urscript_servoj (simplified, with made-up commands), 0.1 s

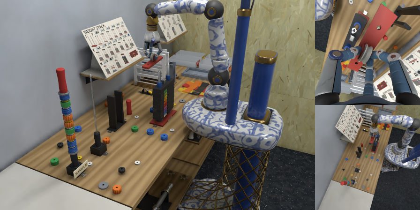R joints -10 3 -7 98 0 79 2, 441 24 407, 1 0 -100, 100 1 1, 14, tips 0 -22 147, 6 10 141, -5 10 142. Torso joints 587. Base. Camera -309 1477 955, 39 -79 -46, -90 -44 0
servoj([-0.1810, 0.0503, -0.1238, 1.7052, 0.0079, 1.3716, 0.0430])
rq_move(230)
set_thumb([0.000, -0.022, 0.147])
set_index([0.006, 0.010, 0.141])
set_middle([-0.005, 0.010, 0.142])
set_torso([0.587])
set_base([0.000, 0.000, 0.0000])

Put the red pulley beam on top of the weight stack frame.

servoj([-0.1345, 0.0048, -0.1619, 1.7459, -0.0016, 1.3807, -0.0405])
rq_move(255)
set_thumb([0.000, 0.003, 0.134])
set_index([-0.007, -0.005, 0.129])
set_middle([0.009, -0.004, 0.130])
